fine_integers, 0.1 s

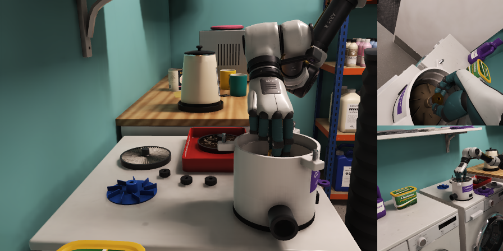R 479 -301 128, 1 0 -100, 91 42 0, 21, tips 14 29 124, 24 64 125, 7 65 126, -10 43 56, -22 41 51. Base. Camera 1071 -185 354, -86 -43 -28, -44 90 -3
47891,-30145,12789,16854,26444,20,2056,1427,2887,12428,2350,6420,12528,661,6466,12596,-971,4258,5585,-2169,4123,5112,0,0,0

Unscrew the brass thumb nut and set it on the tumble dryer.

47889,-30175,13980,16970,26379,25,553,1538,4454,11959,2245,5812,12352,631,5656,12289,-981,4278,5551,-2125,4096,5136,-16,11,1
